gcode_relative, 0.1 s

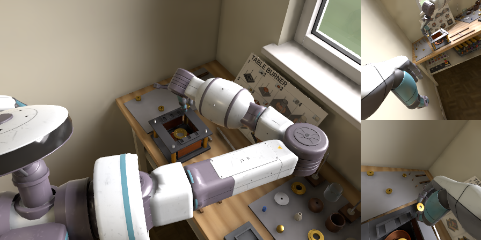R 610 -454 136, -1 -1 -100, 88 -47 0, 25, tips 20 35 152, 34 80 154, 9 80 154. L 500 177 256, 1 -1 -100, -50 86 -1, 58, tips 21 -19 153, 30 -97 154, 6 -97 155. Base. Camera -311 -256 1100, 65 -12 -75, -19 -98 0

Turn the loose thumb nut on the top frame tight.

T1 G91 G1 X-0.4 Y-0.3 Z-0.2 A0.0 B-0.1 C8.1 S24.7
T1 M100 (thumb) 0.2 -0.3 1.1
T2 G91 G1 X0.0 Y0.0 Z0.0 A0.0 B0.0 C0.0 S57.7
